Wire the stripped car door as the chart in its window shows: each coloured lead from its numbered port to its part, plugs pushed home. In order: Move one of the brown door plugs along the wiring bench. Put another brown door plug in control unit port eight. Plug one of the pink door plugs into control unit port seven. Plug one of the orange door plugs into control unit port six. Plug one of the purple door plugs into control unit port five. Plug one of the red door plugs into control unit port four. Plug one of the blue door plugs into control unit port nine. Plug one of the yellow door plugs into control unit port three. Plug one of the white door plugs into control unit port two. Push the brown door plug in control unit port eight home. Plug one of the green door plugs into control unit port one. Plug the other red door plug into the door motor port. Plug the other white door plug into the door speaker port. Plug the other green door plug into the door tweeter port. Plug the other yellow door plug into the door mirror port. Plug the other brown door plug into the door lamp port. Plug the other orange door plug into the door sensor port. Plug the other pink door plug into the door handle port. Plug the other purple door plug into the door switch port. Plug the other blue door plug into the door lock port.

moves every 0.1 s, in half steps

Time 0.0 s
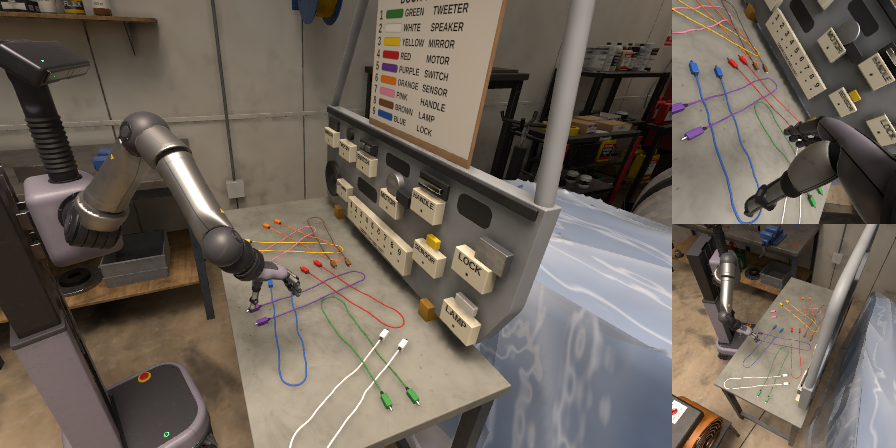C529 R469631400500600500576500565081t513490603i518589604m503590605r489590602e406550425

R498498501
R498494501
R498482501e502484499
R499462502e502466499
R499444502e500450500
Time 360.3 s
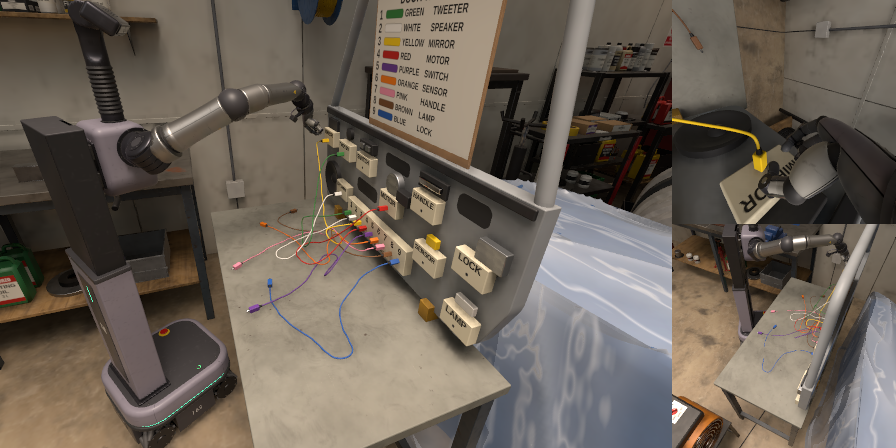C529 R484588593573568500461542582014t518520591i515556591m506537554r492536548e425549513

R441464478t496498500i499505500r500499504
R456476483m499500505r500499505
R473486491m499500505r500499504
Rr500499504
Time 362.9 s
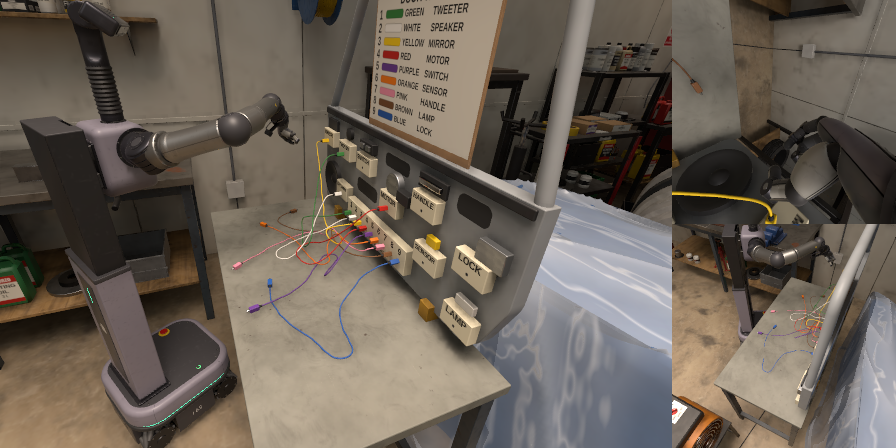C529 R461599584569570514452530582016t514520591i514559592m505537562r492534555e431563487

R423606473524482514500
R421606473524480514500
R423608473523480515500
R425606474523482515500
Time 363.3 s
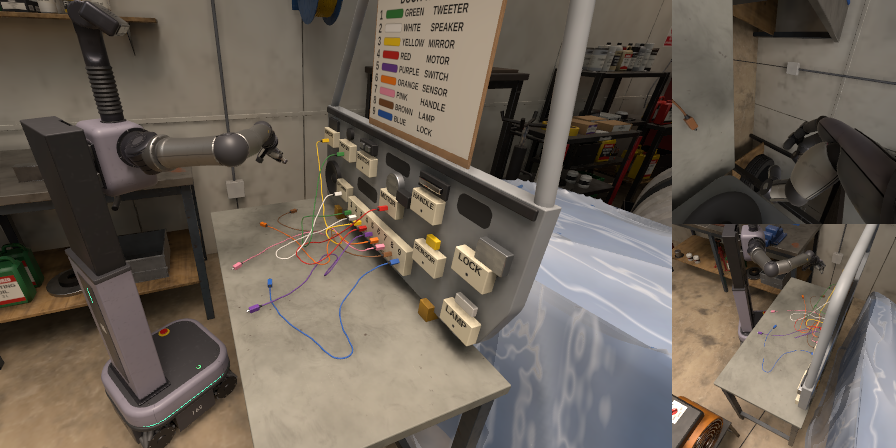C529 R448617580562572532441515580016t514520591i514559592m505537562r492534555e431573476

R434602478520484513500
R460594488517486510500
R492588500510490508500
R533586516505494505500
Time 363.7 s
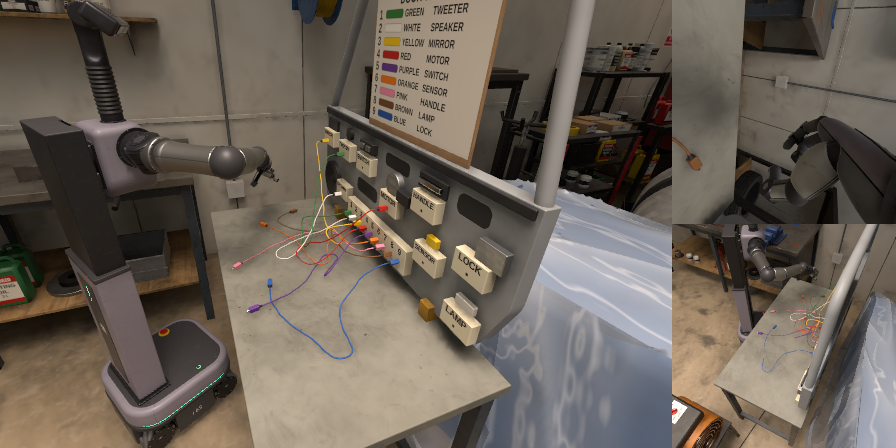C529 R440633578554572544434503576016t514520591i514559592m505537562r492534555e430579472

R562588529503496503500e521510555
R578592535
R578596535
R560596525
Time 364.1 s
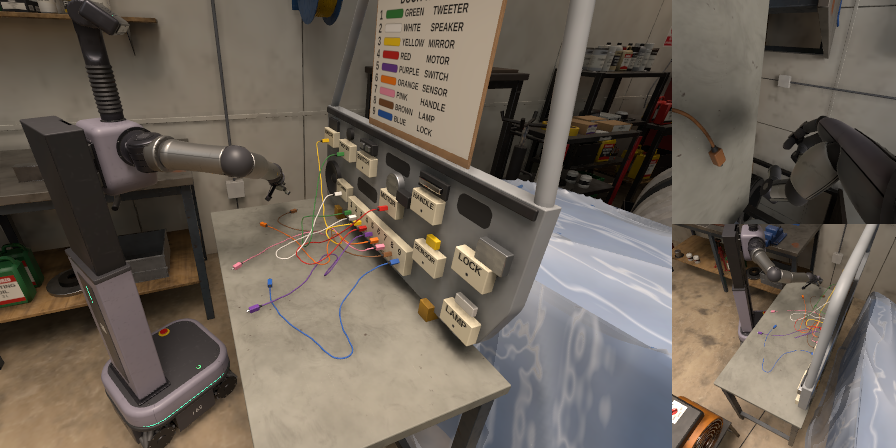C529 R451649583552572546433501574016t514520591i514559592m505537562r492534555e433582482

R540592516
R519574508
R507552502
R501528502
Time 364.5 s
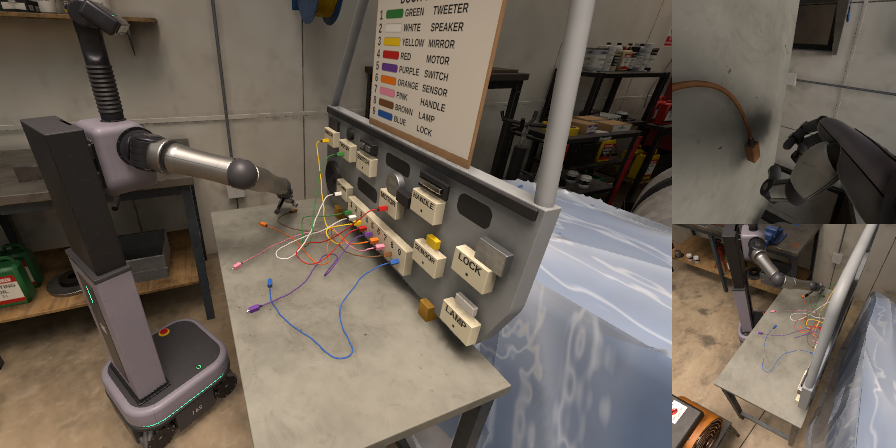C529 R457662585552572546433501574016t514520591i514559592m505537562r492534555e433593487

R498512501
hold
hold
hold
R501512502500498500500
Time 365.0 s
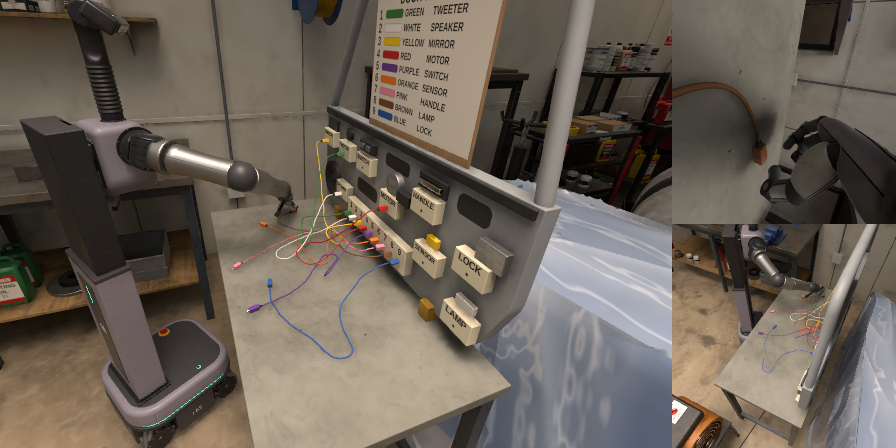C529 R457664585552572546433501574016t514520591i514559592m505537562r492534555e433594487

R503524503501496502500
R503534505
R503532503
R501524502
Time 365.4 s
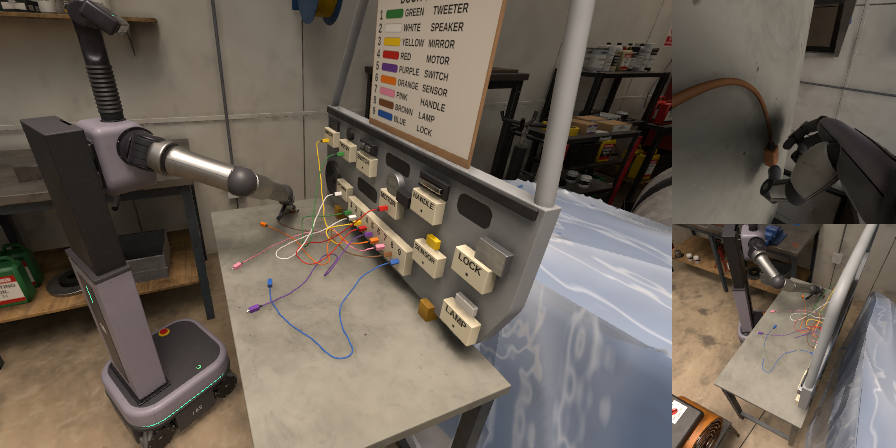C529 R457669586550573547432500573016t514520591i514559592m505537562r492534555e432599488

R501516502
R498508501
hold
hold
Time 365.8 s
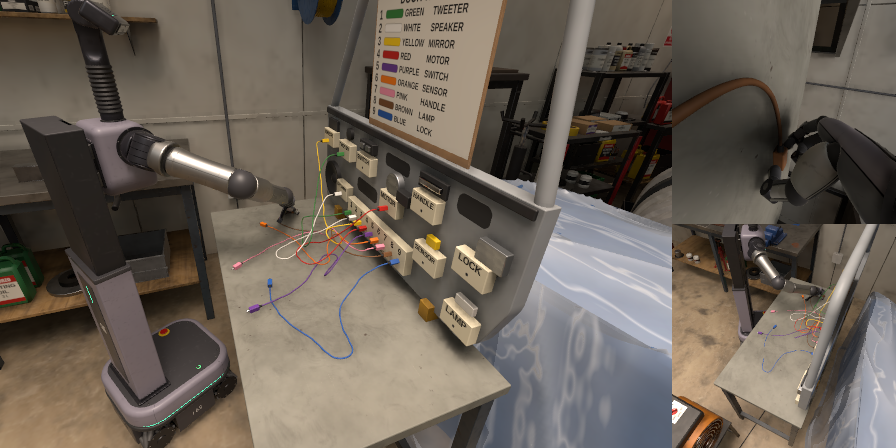C529 R458671586550573547432500573016t514520591i514559592m505537562r492534555e432601489

hold
hold
hold
hold
R500500500
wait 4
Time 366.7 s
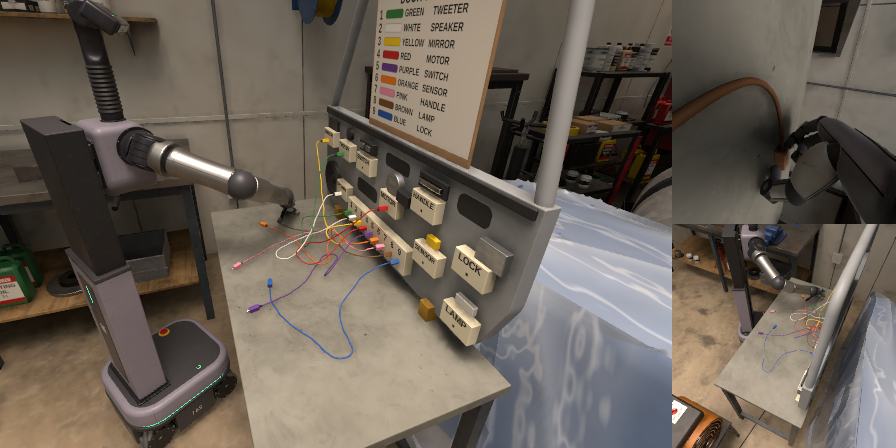C529 R458671586550573547432500573016t514520591i514559592m505537562r492534555e432601489

Rt500505500i501495500
hold
Ri500495500
Rt500502500i500495500
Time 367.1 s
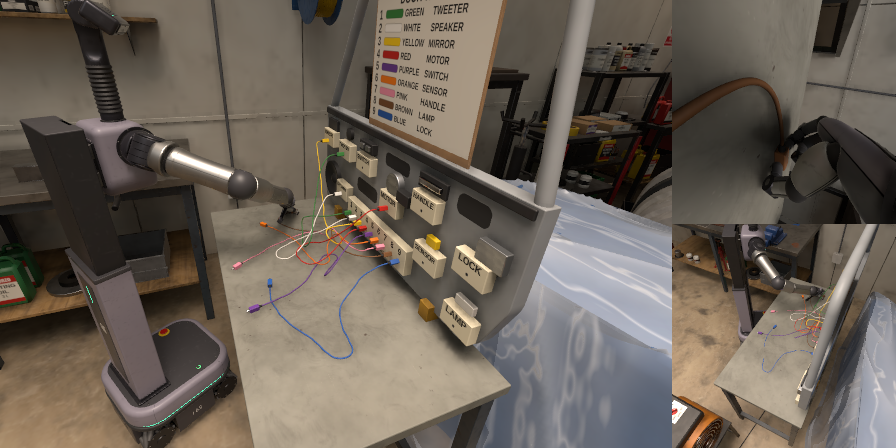C529 R458671586550573547432500573009t514524591i515554592m505537562r492534555e432601489

Ri500495500
Rt500502500i501495500
Rt500503500i501495500
Rt500503500
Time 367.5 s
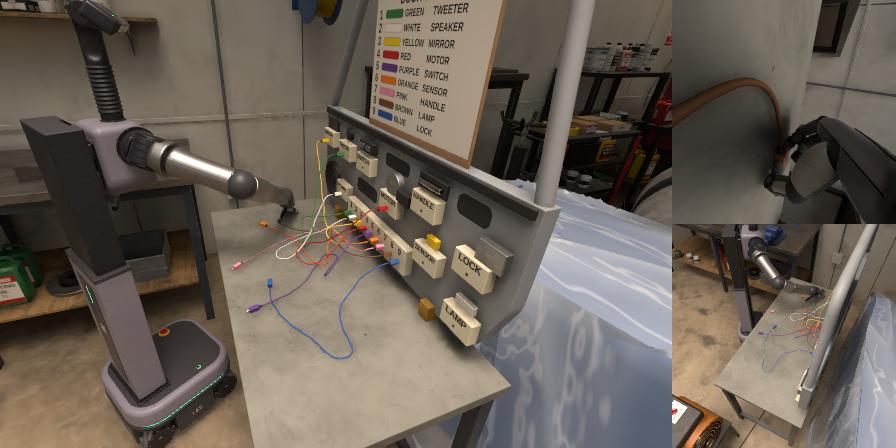C529 R458671586550573547432500573005t514526591i515549593m505537562r492534555e432601489

Rt501503498i501495497
R498498501t501512493i502488491m500500498r500500498
Rt503520487i504481485m500500497
Rt503521487i504480485r500500497
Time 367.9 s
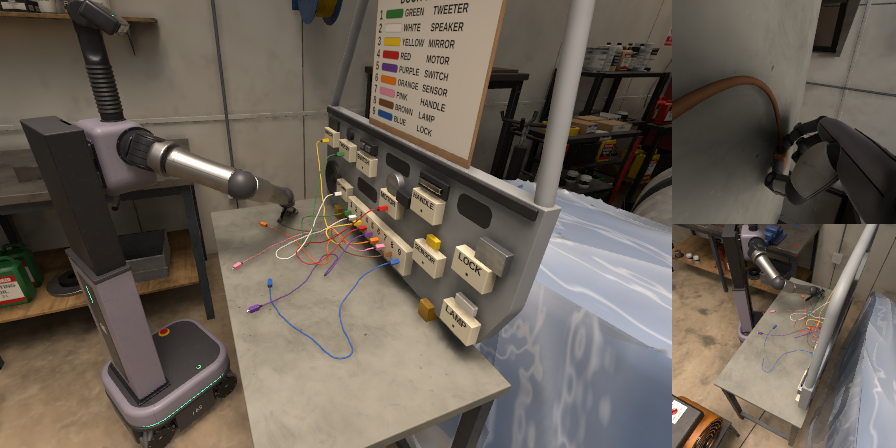C529 R458671586550573547432500573004t515527590i517549592m505537560r492534554e432601489

R498494501t503522486i503479484m500500497
R498486501r500500498
R498470501m500500497r500500498
R498454501r500500498
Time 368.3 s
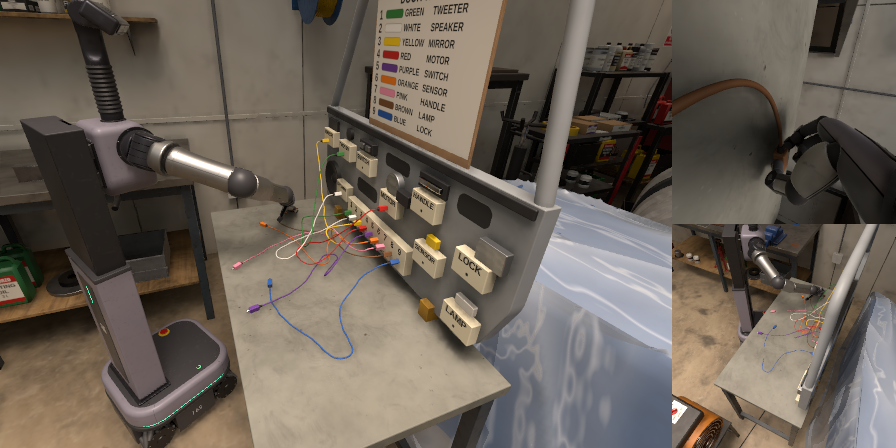C529 R458669586550573547432500573003t515527591i515549592m505537556r492534551e432600488

R498448501
R498454501i505478483m500500498r500500498
R498468501
R498480501498500501500
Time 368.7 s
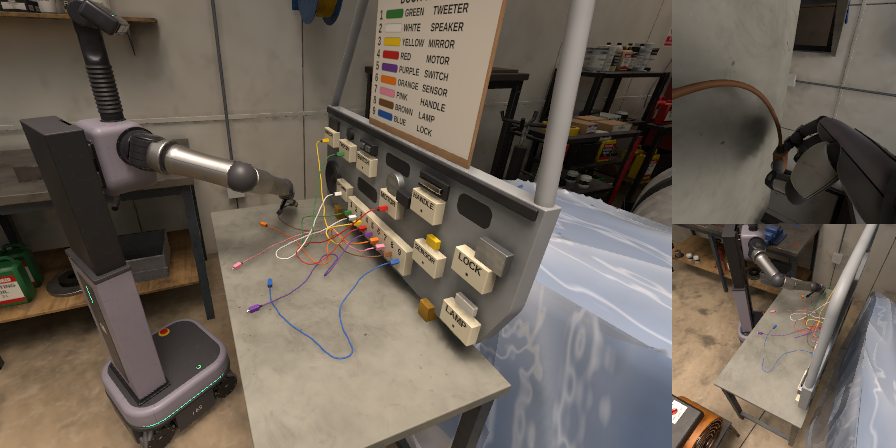C529 R458662586550573547432500573003t515527591i515549592m505537554r492534549e433595487

Rm500501498r500501499
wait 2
Rr500501499
R498496501
R498484499
